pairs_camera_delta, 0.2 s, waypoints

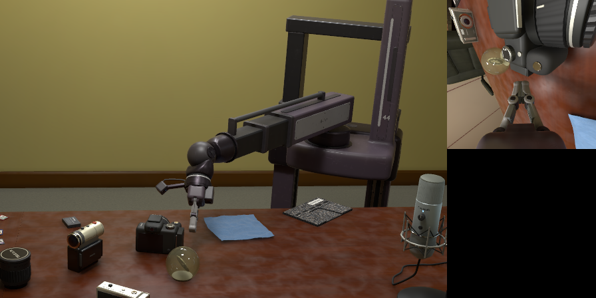R -75 191 1718, -10 89 -45, 2 45 89, 0. Camera 767, 6 -95 -30

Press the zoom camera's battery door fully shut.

position x=+2 y=-27 z=+18 rotation rx=-7.6 ry=-0.6 rz=+0.5 grip=+20
